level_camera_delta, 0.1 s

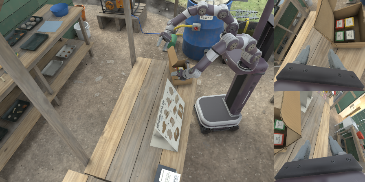R 126 1050 1374, -46 52 -72, -72 -69 -3, 62. L 219 1093 1062, -44 68 58, 85 52 4, 62. Base. Camera 1288, -6 76 65, 100 8 0

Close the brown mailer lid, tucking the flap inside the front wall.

R535523532506502489500 L497500504502499500500 B500500500
